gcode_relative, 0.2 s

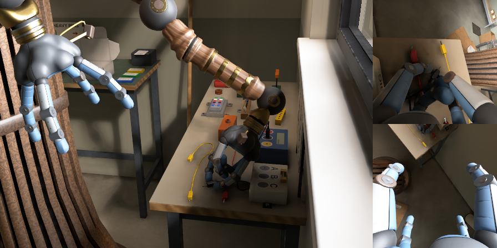R 479 -227 1179, 27 21 -94, 49 -87 -5, 195, tips 0 -110 179, 109 0 179, 0 109 179, -109 0 179. L 586 138 868, -33 -60 -73, -36 -63 68, 0, tips 0 -23 141, 23 0 179, 0 23 102, -22 0 179. Camera 1108 -756 1507, -52 75 -40, 83 55 -4

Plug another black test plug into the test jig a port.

T2 G91 G1 X-2.2 Y0.1 Z0.4 A0.5 B0.2 C-0.5 S0.0
